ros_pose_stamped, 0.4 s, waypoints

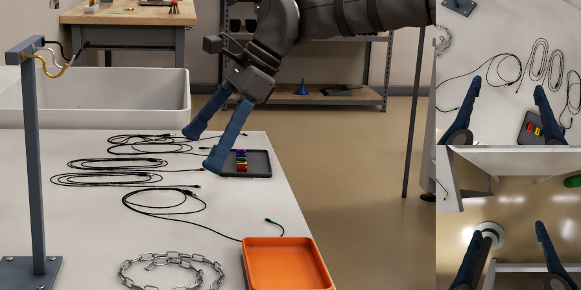R 570 -349 949, 0 0 -100, 11 -99 0, 124. L 782 252 909, 53 0 -85, 18 -98 11, 124. Camera 876 1293 1231, -11 -95 -29, -99 11 2
right_pose: {position: {x: 0.5703, y: -0.3494, z: 0.9486}, orientation: {x: 0.999, y: 0.054, z: 0.000, w: 0.000}}
right_gripper: {position: 0.1240}
left_pose: {position: {x: 0.7821, y: 0.2516, z: 0.9086}, orientation: {x: 0.956, y: 0.100, z: 0.273, w: 0.027}}
left_gripper: {position: 0.1240}

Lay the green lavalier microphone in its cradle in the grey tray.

right_pose: {position: {x: 0.5701, y: -0.3493, z: 0.9485}, orientation: {x: 0.999, y: 0.054, z: 0.000, w: 0.000}}
left_pose: {position: {x: 0.7651, y: 0.2613, z: 0.9049}, orientation: {x: 0.903, y: 0.377, z: 0.202, w: 0.046}}
